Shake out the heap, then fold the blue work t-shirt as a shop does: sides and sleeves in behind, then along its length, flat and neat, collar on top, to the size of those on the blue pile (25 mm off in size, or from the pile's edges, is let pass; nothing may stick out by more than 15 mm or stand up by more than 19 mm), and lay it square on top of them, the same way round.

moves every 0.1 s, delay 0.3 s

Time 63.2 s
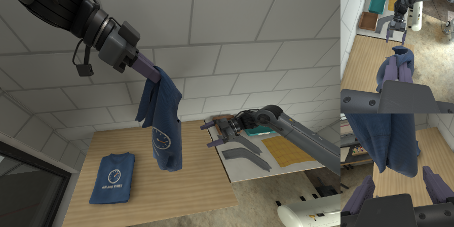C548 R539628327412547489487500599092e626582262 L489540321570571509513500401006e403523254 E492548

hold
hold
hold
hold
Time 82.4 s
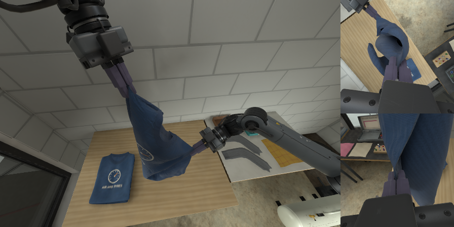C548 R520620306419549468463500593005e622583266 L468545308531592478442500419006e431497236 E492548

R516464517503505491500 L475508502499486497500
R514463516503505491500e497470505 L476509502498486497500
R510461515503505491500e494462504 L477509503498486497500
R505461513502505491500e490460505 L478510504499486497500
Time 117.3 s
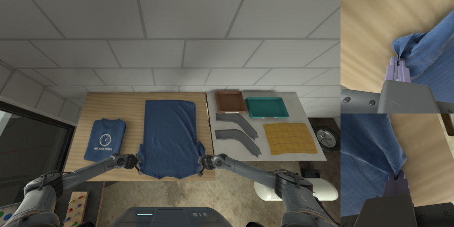C569 R557748246501600502591500459004e612626224 L431747248498600502586501552003e377626225 E500569

R506480500506508497500 L496481499505493503500e489490497
R506482499505509497500 L495482499505494504500
R505483499505509496500e507493497 L495483499505494504500
R506484499505509496500e506493499 L495484498505493505500
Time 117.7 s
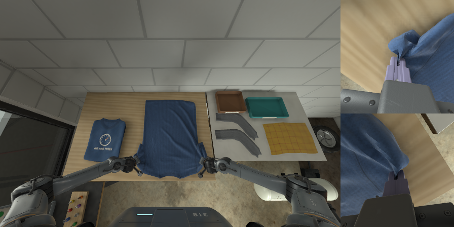C569 R560738246506599510585500448004e618622220 L429738247493599509580500559003e372622222 E500569

R506484499505509496500 L495485498505493505500
R507485498505509495500 L495485497505494505500
R506486498505509495500 L494486497505494505500
R507486498505509495500 L493486498505493505500
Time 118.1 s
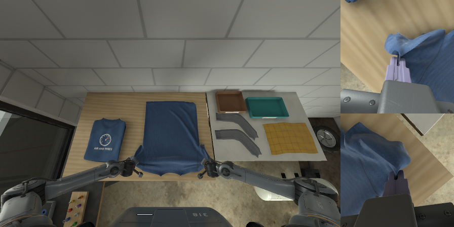C569 R562731245514598516577500437004e621619218 L427731247485598515574500567003e369619220 E500569

R507487498505509495500 L494487498504493505500
R506489498505508496500 L494489498504494504500
R506491499504507496500 L494491498504495504500
R505494499503506497500 L495493498503496504500
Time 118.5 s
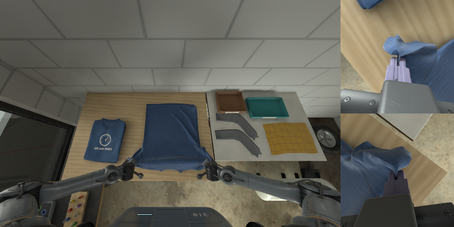C569 R565725244523595521568499427004e622617217 L425725246477595520567501574003e368617219 E500569

R504496499502505497500 L495496498502497503500
R503498500 L497498499
hold
L498501500500499501500
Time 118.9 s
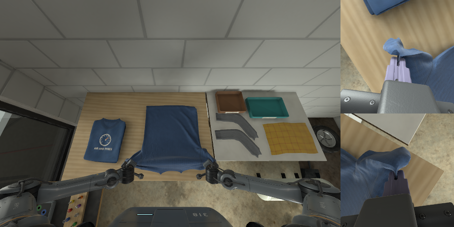C569 R567722244529593523561500421004e622617219 L423722245472593523563500578003e367616222 E500569

L498501500
R501500500
hold
hold
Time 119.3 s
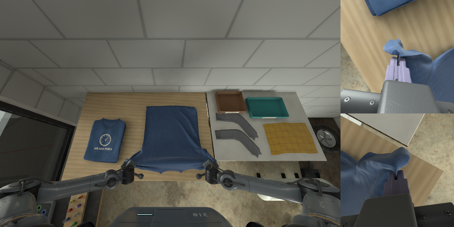C569 R567721244529593523561500421004e622617219 L423721245471593523562500579003e367616222 E500569

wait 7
R501505500502500498500 L499504500502500502500
R501508500503500495500 L499508500503500505500
R501511501505500493500 L499511501505500507500
R501514500506501491500 L499514500506500509500
R502514500507501490500 L497514500507500510500
